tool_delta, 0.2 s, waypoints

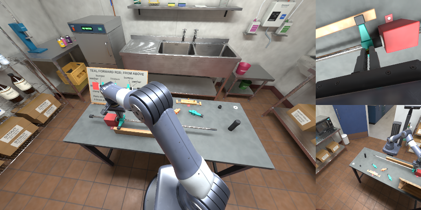R -245 566 412, -1 100 1, -99 -1 12, 8. Base. Head 8 48. Camera 1525, 0 74 67, 100 0 0

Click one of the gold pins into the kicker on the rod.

R501500509500500500492 B500500500
